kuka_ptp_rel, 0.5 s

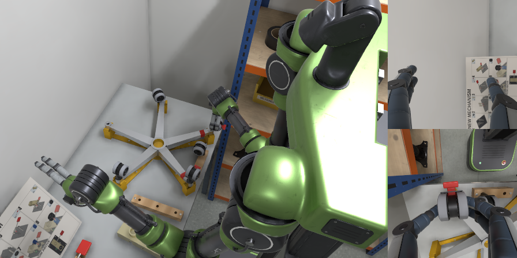R joints 39 -15 110 -29 -68 -129, 306 -466 146, 0 2 -100, -7 100 2, 40, tips 0 -27 144, 12 30 147, -12 30 146. L joints -1 12 120 6 -107 -11, 643 171 430, 87 -23 -43, -42 11 -90, 126, tips 0 75 145, 12 -74 147, -12 -74 147. Torso joints 810. Base. Camera 141 557 1371, 16 -60 -78, -94 -33 7

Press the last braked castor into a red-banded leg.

R: PTP_REL {A1 0.08, A2 0.13, A3 -1.36, A4 -0.21, A5 1.11, A6 0.57}
R: GRIP(25.7)
R: SET_thumb({thumb_x 0.0, thumb_y -0.5, thumb_z 1.7})
